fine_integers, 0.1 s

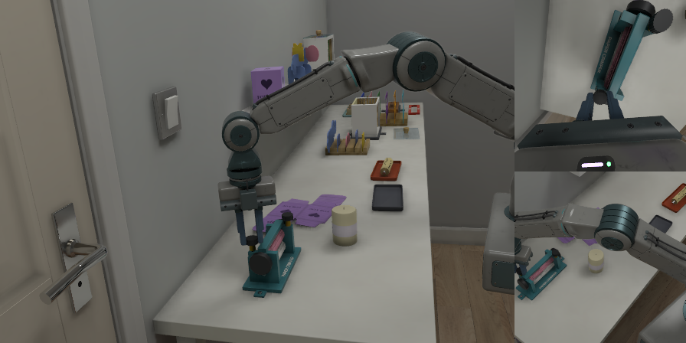R 598 373 108, -1 0 -100, -83 -55 1, 24. Base. Camera 122 1201 543, 46 -84 -30, -89 -45 -8
59836,37276,10842,27635,-14823,-78,2377,0,0,0

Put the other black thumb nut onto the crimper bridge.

59821,37290,10723,23345,-21174,103,77,-5,0,0
